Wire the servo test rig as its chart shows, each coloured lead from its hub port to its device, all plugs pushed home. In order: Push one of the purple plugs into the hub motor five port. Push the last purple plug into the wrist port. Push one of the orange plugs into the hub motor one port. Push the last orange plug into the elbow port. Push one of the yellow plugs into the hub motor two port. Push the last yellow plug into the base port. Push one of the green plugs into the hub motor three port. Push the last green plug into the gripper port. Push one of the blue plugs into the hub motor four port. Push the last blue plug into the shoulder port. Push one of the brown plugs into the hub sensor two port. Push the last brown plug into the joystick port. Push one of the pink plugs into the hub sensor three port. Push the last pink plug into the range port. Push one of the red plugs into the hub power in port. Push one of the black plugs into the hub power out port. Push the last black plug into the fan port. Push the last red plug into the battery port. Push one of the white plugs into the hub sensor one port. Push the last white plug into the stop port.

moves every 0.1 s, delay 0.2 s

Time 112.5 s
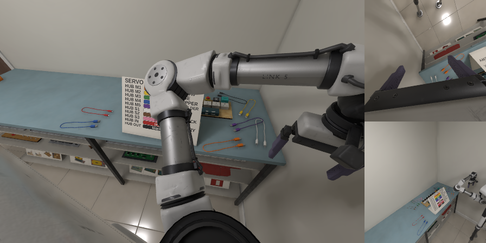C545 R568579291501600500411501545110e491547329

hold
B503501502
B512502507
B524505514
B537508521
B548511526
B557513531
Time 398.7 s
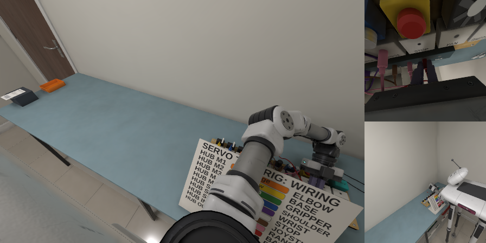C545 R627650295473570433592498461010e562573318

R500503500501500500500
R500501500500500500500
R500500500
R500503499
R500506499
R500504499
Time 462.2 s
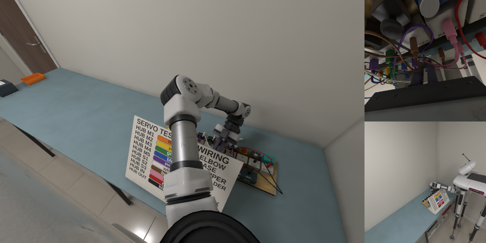C545 R539646340452570446573497432010e499559333

R500501499
R500503500
R500504500
R500504500
hold
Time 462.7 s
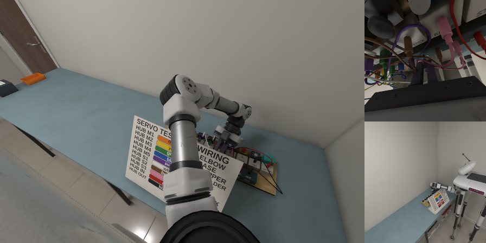C545 R539646338452570446573497432010e499559333

hold
hold
R500505500
R500508500501499501500
R500510500
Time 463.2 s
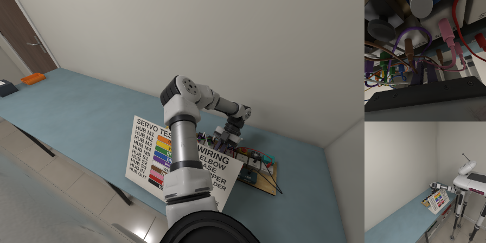C545 R539647338452569446573497432010e499559334

R500509500501500500500
R500511500
R500512500501500498500
R500512500
R500513500
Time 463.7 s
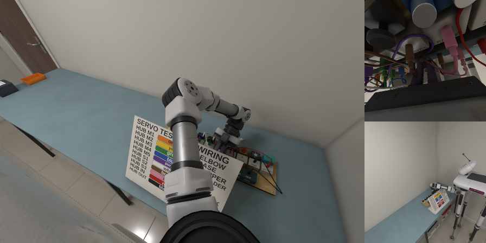C545 R539650338452569446573498432010e500561334

hold
hold
R500508500
R500503500501500499500
R500501500
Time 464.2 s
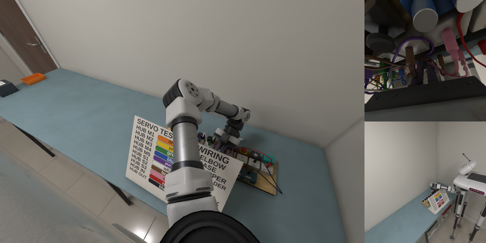C545 R539651338452569446573498432010e501562335

R500500500
R500503500
R500506500
R500504500
R500502500500500500510
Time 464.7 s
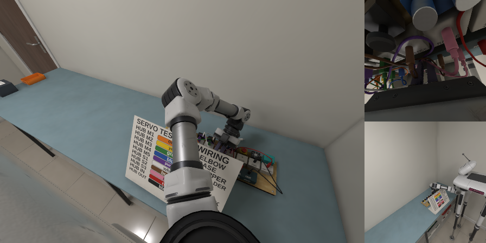C545 R539650338452569446573498432010e500561334

R500502500500500500509
hold
hold
hold
hold
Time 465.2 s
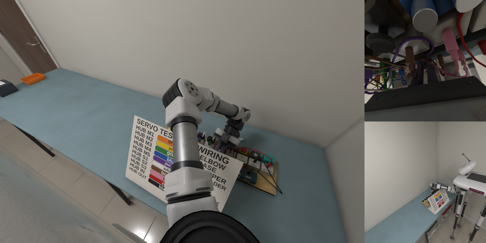C545 R539651338451569446573498432012e500562334

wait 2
R501498502
R502495504
R505486507
R508478509501500499500
R513468514504500497500
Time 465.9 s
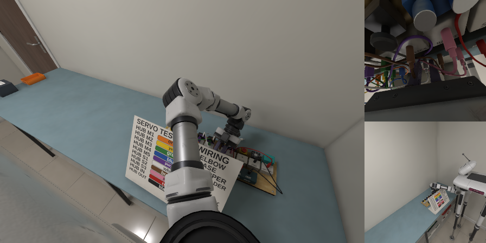C545 R539649339452569446573498432019e500561334

R516463517507500494504
R519461521512501489500
R522464524518502484500e480474489
R526472528523504478500e466486490
R528480532526506474500e456506494
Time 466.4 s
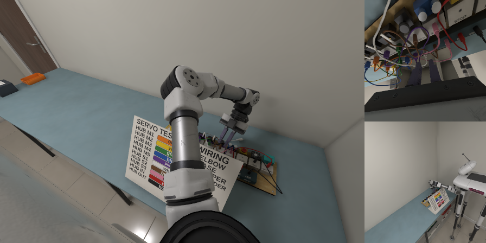C545 R547633347460580456572498431019e500552331

R529488534526508471500e456511494
R530494534525510470500e460510492
R527499530523510473500e467509492
R524501525519510477500
R517501518513507484500
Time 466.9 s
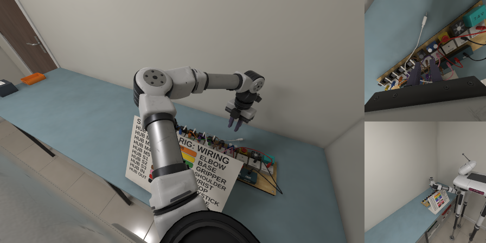C545 R561624363501600498562498422023e482551328

R510501511508505489500
R505501506505502494500
R502501502
R501501501
R501501500500501500500
